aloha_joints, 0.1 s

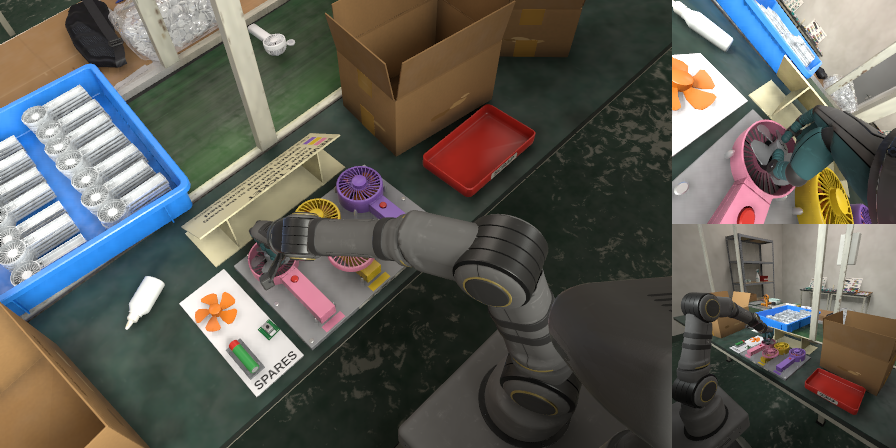R joints -22 15 -2 107 -35 22 49, 539 149 40, 9 0 -100, 100 1 9, 7, tips 15 25 90, 15 52 93, 6 38 53. Torso joints 334. Base. Camera -3 350 922, 47 -31 -83, -66 -74 -10
[-0.389, 0.256, -0.033, 1.861, -0.617, 0.390, 0.851, 0.09, 0.015, 0.025, 0.090, 0.015, 0.052, 0.093, 0.006, 0.038, 0.053, 0.334, 0.000, 0.000, 0.000]

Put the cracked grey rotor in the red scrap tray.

[-0.379, 0.241, -0.020, 1.875, -0.591, 0.400, 0.830, 0.00, 0.016, 0.035, 0.085, 0.018, 0.039, 0.083, 0.006, 0.039, 0.052, 0.334, 0.000, 0.000, 0.000]
